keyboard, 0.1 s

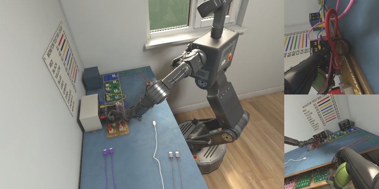R 216 764 1179, -13 50 -86, -99 0 15, 9, tips 18 30 106, 18 64 108, 7 43 74, -10 40 66, -21 39 59. L -294 861 740, -76 50 -41, 51 7 -85, 1, tips 13 -35 106, 18 -57 110, 7 -45 63, -10 -43 56, -22 -42 51. Base. Camera 898, -6 65 76, 100 9 0

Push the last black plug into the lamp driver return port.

L> a1 r3 x1
